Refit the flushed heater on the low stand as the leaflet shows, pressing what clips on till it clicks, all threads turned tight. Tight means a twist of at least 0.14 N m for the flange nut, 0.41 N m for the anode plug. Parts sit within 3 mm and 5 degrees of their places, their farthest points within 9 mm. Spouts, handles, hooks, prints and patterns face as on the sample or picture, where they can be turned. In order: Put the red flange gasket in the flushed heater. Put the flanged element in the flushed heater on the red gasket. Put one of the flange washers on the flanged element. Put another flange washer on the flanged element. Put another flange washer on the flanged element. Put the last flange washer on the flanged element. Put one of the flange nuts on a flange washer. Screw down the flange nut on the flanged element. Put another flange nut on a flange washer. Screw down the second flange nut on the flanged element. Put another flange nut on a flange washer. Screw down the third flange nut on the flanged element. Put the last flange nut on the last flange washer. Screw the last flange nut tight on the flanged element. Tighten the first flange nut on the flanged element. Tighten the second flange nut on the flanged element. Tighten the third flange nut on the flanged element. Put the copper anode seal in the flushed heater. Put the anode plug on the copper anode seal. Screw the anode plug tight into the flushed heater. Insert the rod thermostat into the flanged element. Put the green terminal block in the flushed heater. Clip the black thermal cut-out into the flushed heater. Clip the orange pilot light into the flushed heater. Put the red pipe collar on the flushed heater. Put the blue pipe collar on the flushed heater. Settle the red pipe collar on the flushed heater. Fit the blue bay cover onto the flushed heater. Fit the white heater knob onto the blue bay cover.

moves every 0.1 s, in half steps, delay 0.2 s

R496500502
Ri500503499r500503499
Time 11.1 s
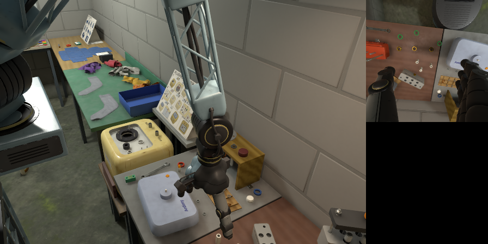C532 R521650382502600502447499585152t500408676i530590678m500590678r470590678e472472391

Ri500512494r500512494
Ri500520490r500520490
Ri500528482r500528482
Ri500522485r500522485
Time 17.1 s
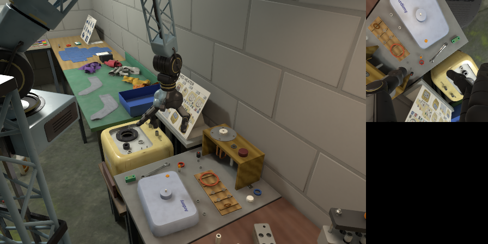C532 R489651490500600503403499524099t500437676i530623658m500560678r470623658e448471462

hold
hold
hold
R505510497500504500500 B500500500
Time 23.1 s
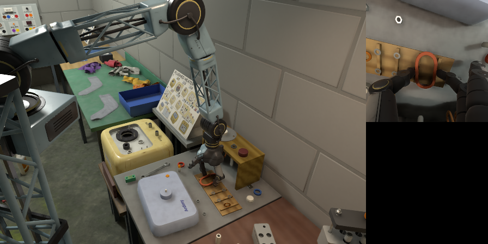C532 R535712479500600500443500582052t500459675i530610669m500533677r470610669e485531464

Ri500504497r500504497
Ri500501499r500502499
Ri500501499r500501499
Ri500502499r500502498
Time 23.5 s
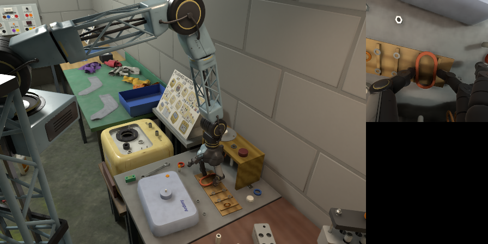C532 R535712479500600500443500582051t500459676i530616664m500534678r470617664e485531464

Ri500503497r500504496
Ri500503498
R497502506i500502498r500508494
R495488507e531550458
R493472508i500501499e527532458
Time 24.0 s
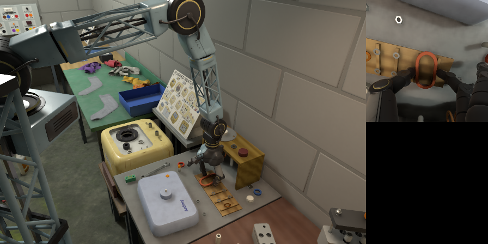C532 R535712479500600500443500582051t500459676i530619662m500534678r470615665e485531464

R478450521500502500500
R460436536r500503497
R434442559
R412458576498502501500
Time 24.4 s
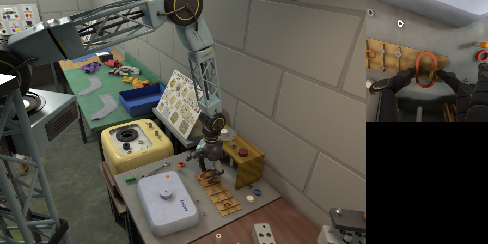C532 R532704481501600500444500583051t500459676i530621660m500533678r470619662e483525465

R399474590
R397484591497502499500
R396494589
R396496589500502500500
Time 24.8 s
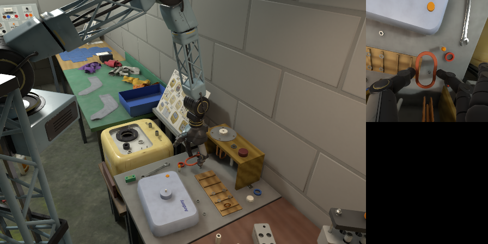C532 R515695496501600500445500583051t500459676i530621660m500533678r470618663e472514477

R396498589
R396498589498502501500
R394498590498502501500
R394498590498504501500e487524523
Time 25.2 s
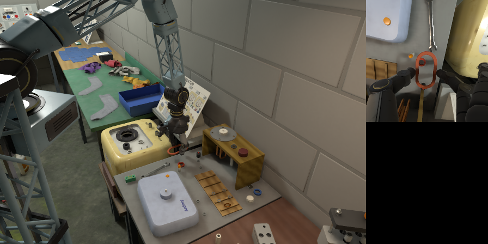C532 R495693513501600500446500584051t500459676i530621660m500533678r470617663e457511493

R395496587e488522520
R395496587500502500500e493520516
R396498589500502500500e494520515
R398498588500502500500
